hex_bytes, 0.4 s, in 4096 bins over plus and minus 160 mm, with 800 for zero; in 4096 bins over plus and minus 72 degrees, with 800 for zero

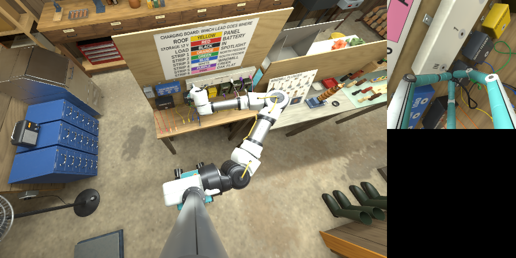R -11 798 631, -16 70 70, 16 71 -68, 6, tips 0 -6 197, 9 5 198, -10 6 198. Base. Camera 1048, 0 93 37, 100 0 0

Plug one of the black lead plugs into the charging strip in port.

7EF7DD864800800800EBD800800800800800800800800800800800800
